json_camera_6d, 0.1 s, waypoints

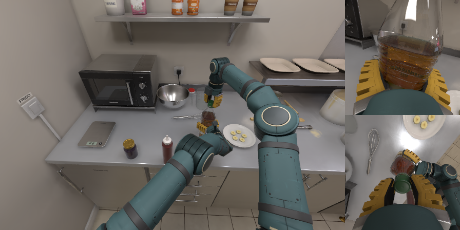R 208 -67 750, 0 76 66, 58 53 -62, 32. L 205 47 851, -24 -58 78, 97 -15 18, 74. Camera 714, 0 -76 -65
{"right": {"position": [0.208, -0.067, 0.750], "rotation": [0.815, -0.382, 0.435, 0.579, 0.532, -0.617], "gripper": 0.032}, "left": {"position": [0.205, 0.047, 0.851], "rotation": [-0.013, -0.802, -0.597, 0.971, -0.153, 0.185], "gripper": 0.074}}

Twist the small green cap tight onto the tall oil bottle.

{"right": {"position": [0.209, -0.061, 0.756], "rotation": [0.998, -0.049, 0.048, 0.069, 0.654, -0.753], "gripper": 0.016}, "left": {"position": [0.205, 0.048, 0.851], "rotation": [-0.021, -0.810, -0.586, 0.970, -0.158, 0.183], "gripper": 0.054}}
